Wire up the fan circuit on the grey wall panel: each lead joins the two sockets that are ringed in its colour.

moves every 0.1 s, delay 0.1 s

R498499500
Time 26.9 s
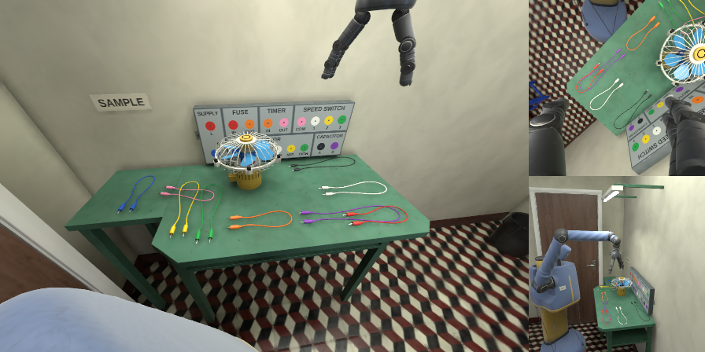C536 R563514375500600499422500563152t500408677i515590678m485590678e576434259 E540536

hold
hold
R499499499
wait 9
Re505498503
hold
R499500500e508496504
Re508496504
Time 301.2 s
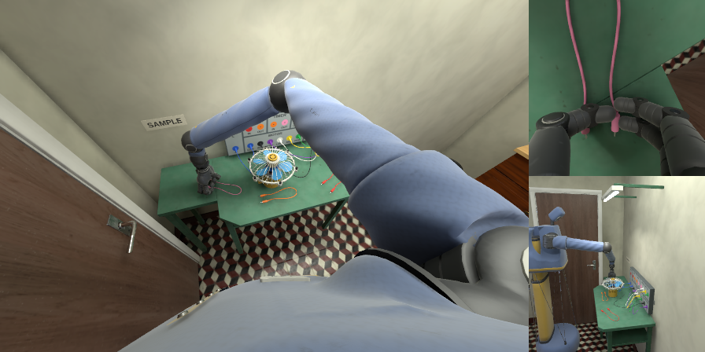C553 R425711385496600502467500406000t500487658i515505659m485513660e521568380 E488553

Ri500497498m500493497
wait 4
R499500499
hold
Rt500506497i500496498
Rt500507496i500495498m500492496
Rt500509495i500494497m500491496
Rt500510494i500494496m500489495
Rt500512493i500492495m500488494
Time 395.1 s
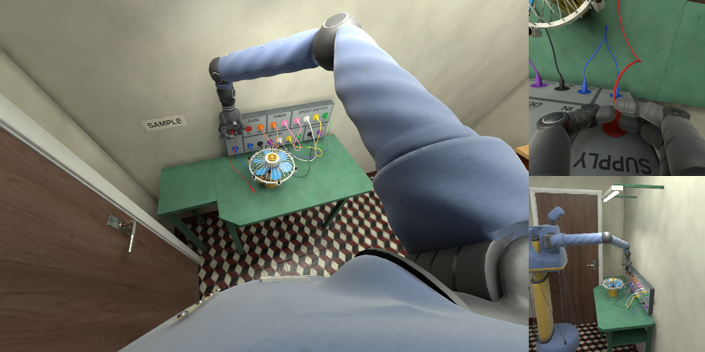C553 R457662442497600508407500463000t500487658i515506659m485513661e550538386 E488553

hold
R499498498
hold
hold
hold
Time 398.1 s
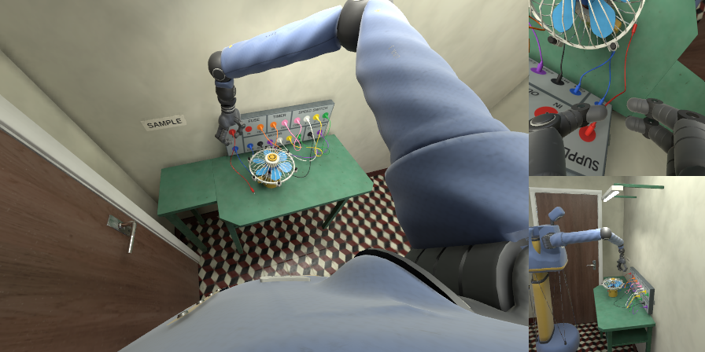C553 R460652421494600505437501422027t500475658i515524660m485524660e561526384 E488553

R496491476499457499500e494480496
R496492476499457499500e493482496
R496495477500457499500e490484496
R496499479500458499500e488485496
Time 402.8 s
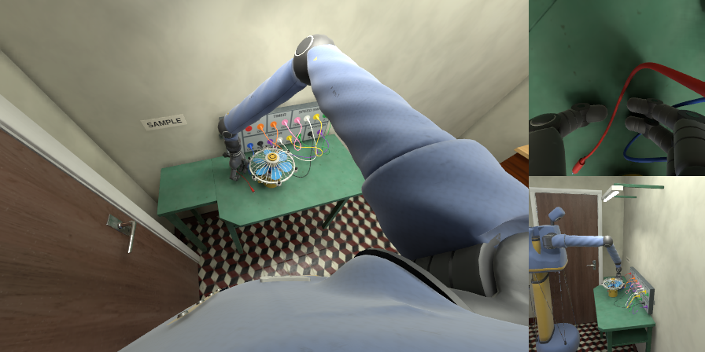C553 R465710409504600498543500590026t500475658i515524660m485524660e537548384 E488553

Ri500495500m500495500
Rt500503500i500495500m500495500
Ri500495500m500495500
Rt500502500i500495500m500495500
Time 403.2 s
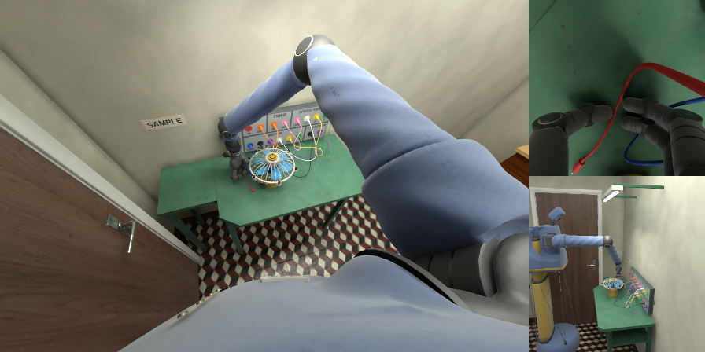C553 R465710409504600498543500590012t500482659i515516660m485516660e537548384 E488553

Rt500503500i500495500m500495500
Rt500504500i500495500m500495500
Rt500504500i500495500m500495500
Rt500504500i500495500m500495500
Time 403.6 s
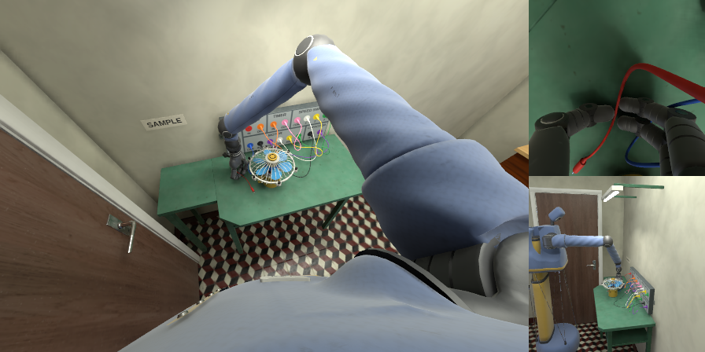C553 R465710409504600498543500590002t500486659i515511660m485510660e537548384 E488553

Rt500504500i500495500m500495500
Rt500505500i500495500m500495500
Rt500505499i500494499m500494499
Rt500502498i500497498m500497498
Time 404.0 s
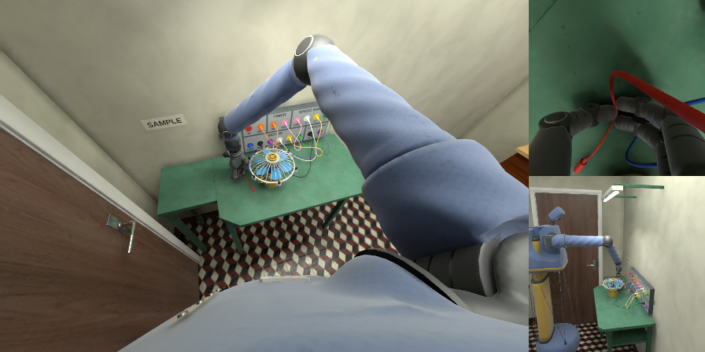C553 R465710409504600498543500590000t500488660i515507661m485507661e537548384 E488553

Rt500505496i500495497m500495497
Rt500508495i500494496m500494496
hold
Ri500494497
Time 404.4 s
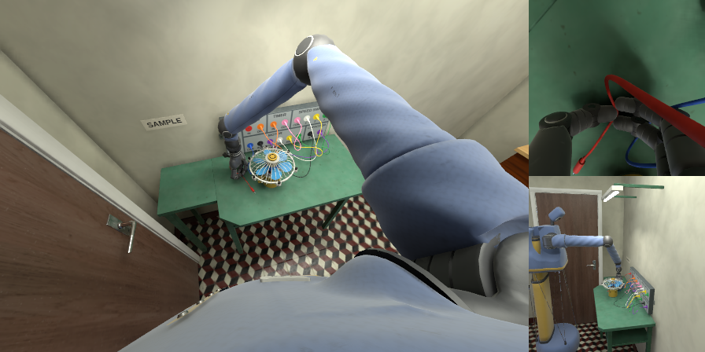C553 R465710409504600498543500590000t500489659i515506660m485505660e537548384 E488553

hold
hold
hold
hold
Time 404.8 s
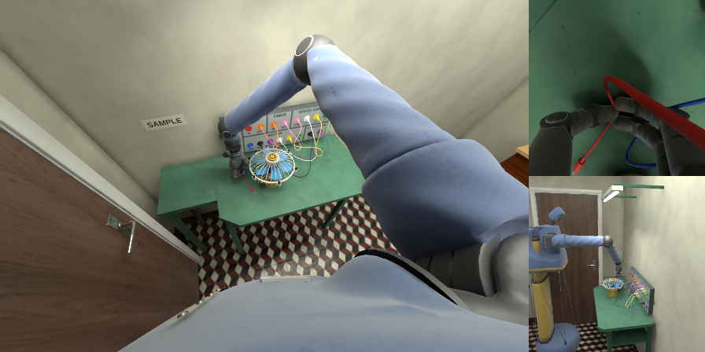C553 R465710409504600498543500590000t500489659i515506660m485505660e537548384 E488553

hold
R499498499
hold
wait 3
R490498497500501500500
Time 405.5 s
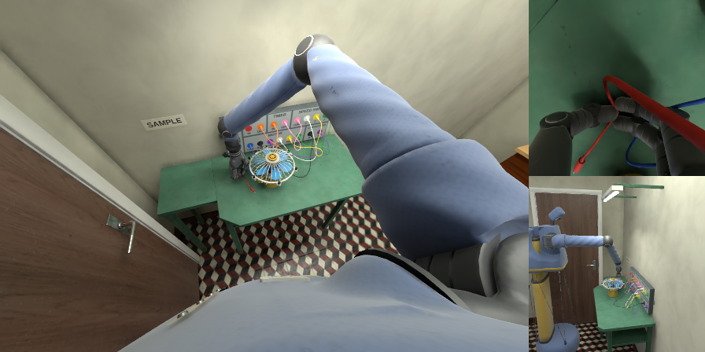C553 R465710409504600498543500590000t500489659i515506660m485505660e537548384 E488553

R480497495500502500500
R472497494500503500500
R469497496500503500500
R468497498500503500500
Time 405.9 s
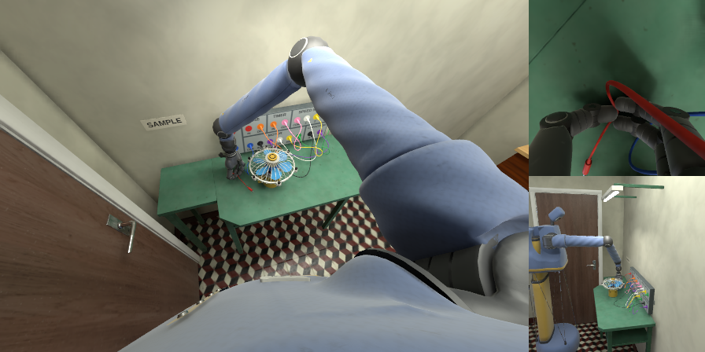C553 R458710408504600498545500589000t500490659i515506660m485505660e532549384 E488553

R468497500501504500500
R469498501501504500500
R469498503500504500500
R473498505500503500500
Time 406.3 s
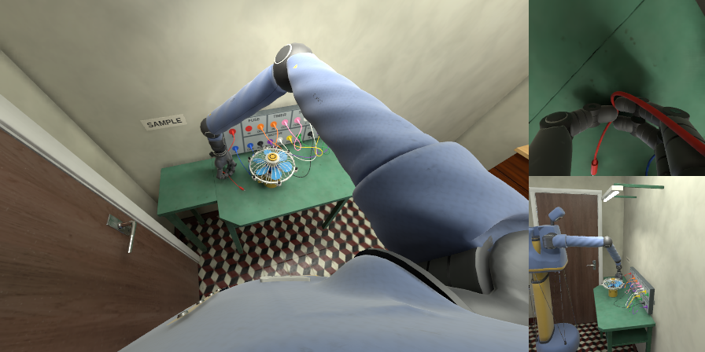C553 R443709408504600498551500586000t500490659i515506660m485505660e519553380 E488553

R477498505501502500500
R485499503501502500500
R491499501
hold
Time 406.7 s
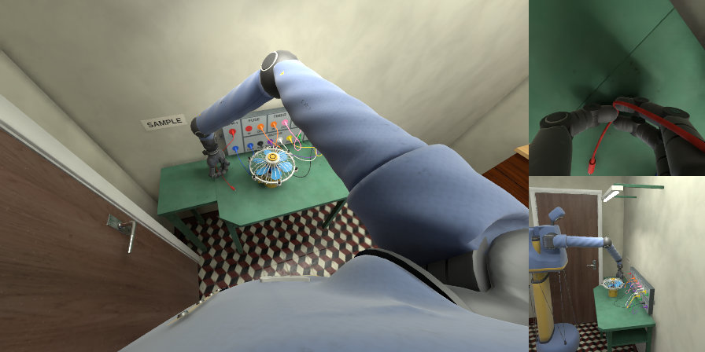C553 R435709410504600498554500584000t500490659i515506660m485505660e514555378 E488553

R498499499
hold
hold
hold
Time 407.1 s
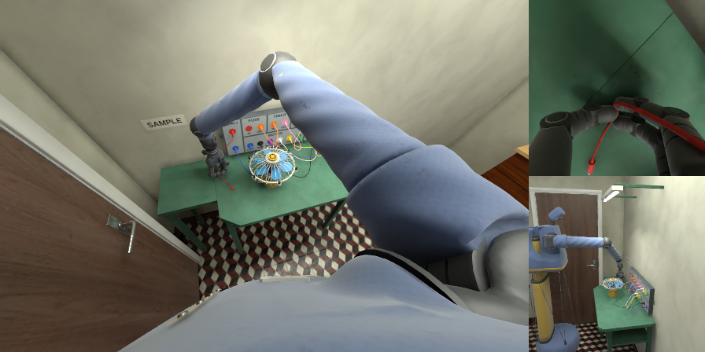C553 R434709410503600498554500584000t500490659i515506660m485505660e513555378 E488553

R500500500t500502497i500499498m500500498
R501500501t500494499i500508500m500509500
R502500502t500489500i500514500m500515500
R503500503t500488501i500515501m500515501
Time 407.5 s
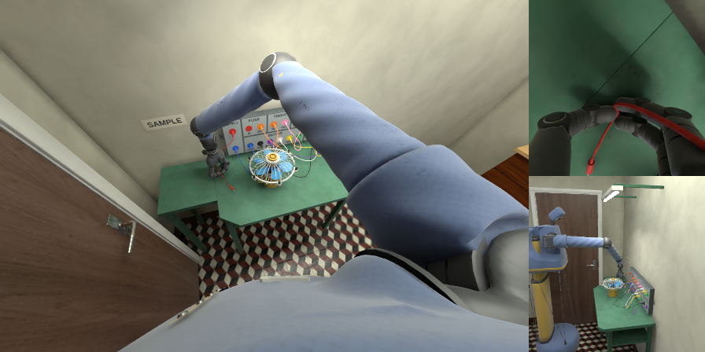C553 R435709411503600498554500584006t500484658i515513660m485513660e513556378 E488553

R504499503t500493500i500509500m500509500
R507492501m500503500
R510484499
R514479495500501500500
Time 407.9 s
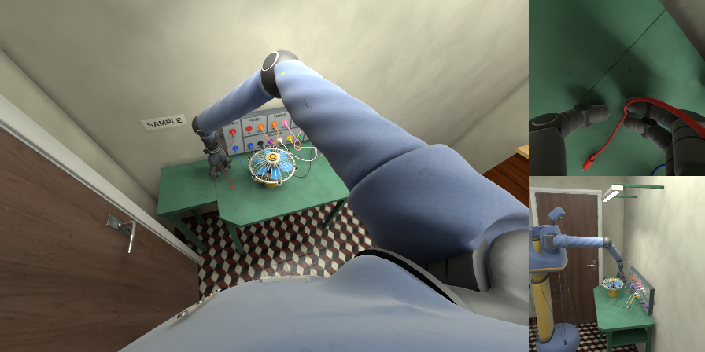C553 R437708412503600498554500584021t500477658i515521660m485521660e515555379 E488553

R515481489500502500500
R516489478500504500500
R515497468500506499500
R515501461499507499500
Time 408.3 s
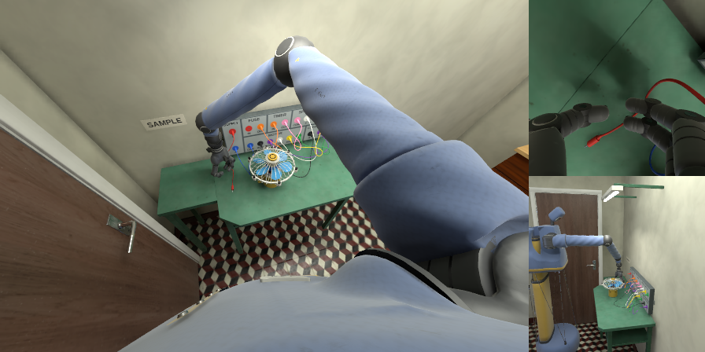C553 R444702406503600498557500582022t500477658i515521660m485521660e523548382 E488553

R514503460499507500500
R513503466500506500500
R509502473500505500500
R505500482499504499500
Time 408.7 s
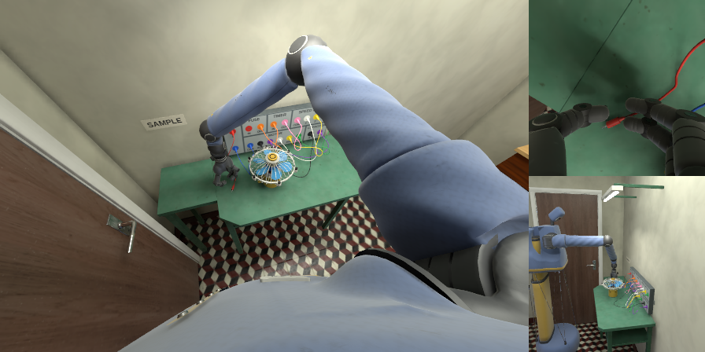C553 R450703391503600498565500576022t500477658i515521660m485521660e532548384 E488553

R503500489
hold
R500499498500500500500
hold
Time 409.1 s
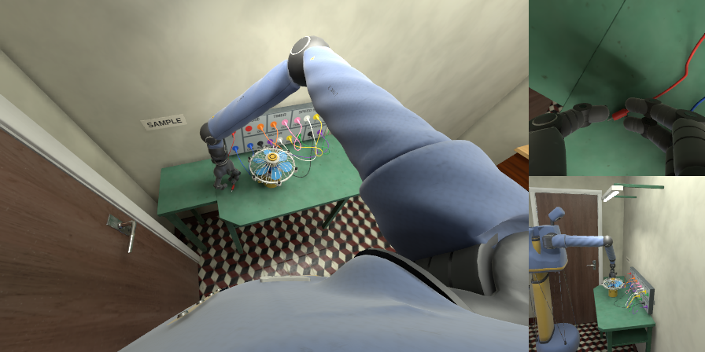C553 R452704388504600497567500574022t500477658i515521660m485521660e534549384 E488553

hold
R501499499500507500500
R503499500500515500500
R505499500500523500500
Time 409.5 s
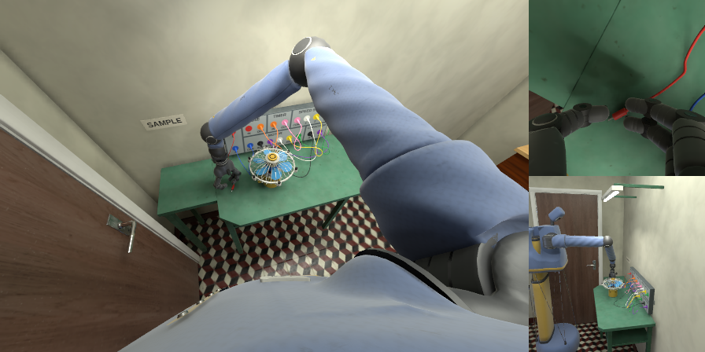C553 R452704388503600497574500567022t500477658i515521660m485521660e536550384 E488553

R506499501500529500500
R508500501500533500500
R508499501500535500500
R507499500500534500500
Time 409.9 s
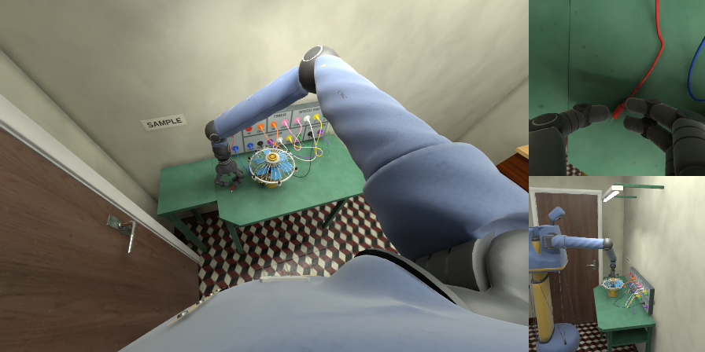C553 R455704389502600496595500532022t500477658i515521660m485521660e542554385 E488553

R506499500500530500500e516511500
R504499500500523500500e511509500
R503499500500517500500
R502500499500511500500
